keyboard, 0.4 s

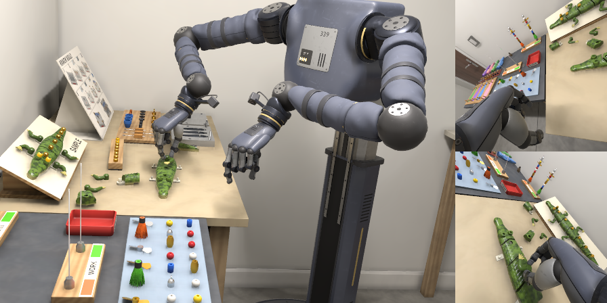R -133 467 1440, 0 100 1, -79 1 -62, 3, tips 15 35 124, 16 60 125, 7 45 63, -10 43 56, -22 42 51. L 70 424 1189, 0 100 0, 81 0 59, 34, tips 15 -13 124, 15 -80 125, 6 -43 74, -10 -41 66, -21 -39 60. Base. Camera 527, 3 29 96, 100 -9 0

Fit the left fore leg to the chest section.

R> d19 s34 q33 x3
